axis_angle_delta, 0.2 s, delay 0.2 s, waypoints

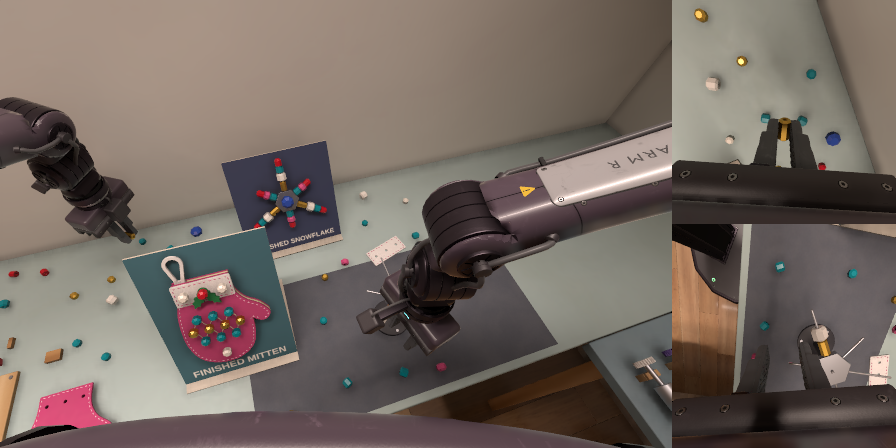R 302 -102 960, -3 5 -100, 84 54 0, 32. L 510 463 914, 0 0 -100, 98 -22 0, 12. Base. Head 2 54. Camera 128 5 1507, 58 1 -82, 3 -100 0

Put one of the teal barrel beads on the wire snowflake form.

right position: -3.0 -2.7 -4.4; rotation: 0.20 0.07 -0.98 31.4
left position: 0.4 -12.1 1.9; rotation: -0.03 -0.01 -1.00 13.6; gripper: 0.0
base: 0.0 0.0 0.0
head: -0.5 -0.1
